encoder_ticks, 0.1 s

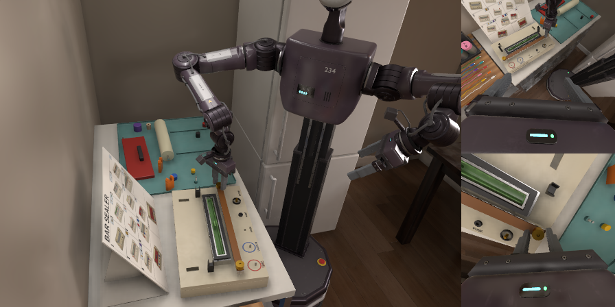R joints 75 56 -96 112 -76 -14 165, 399 -225 976, 0 0 -100, -34 -94 0, 33. L joints 138 66 -126 102 -63 54 49, 469 218 1288, -2 -67 -74, -100 3 0, 110. Torso joints 877. Base. Camera 1320 236 1830, -75 -34 -57, -46 89 6
2907,2683,957,3324,1183,1885,3921,33,3619,2796,614,3214,1335,2658,2600,110,877,0,0,2048

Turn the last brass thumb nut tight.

2908,2684,956,3327,1182,1885,3900,39,3619,2796,614,3214,1334,2658,2600,110,877,0,0,2048
